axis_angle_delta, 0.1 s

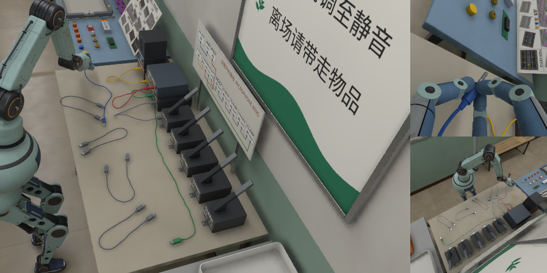R 363 521 79, 45 70 -56, 88 -24 41, 7, tips 0 -15 146, 6 3 143, -10 8 146. Base. Camera 128 -1348 1358, 34 64 -69, 93 -36 13

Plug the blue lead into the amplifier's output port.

position: 0.3 -3.0 -0.2; rotation: 0.00 0.00 -1.00 13.5; gripper: 0.0; thumb: 0.0 0.7 -0.3; index: -0.2 -0.1 -0.1; middle: 0.5 -0.9 -0.4
base: 0.0 0.0 0.0
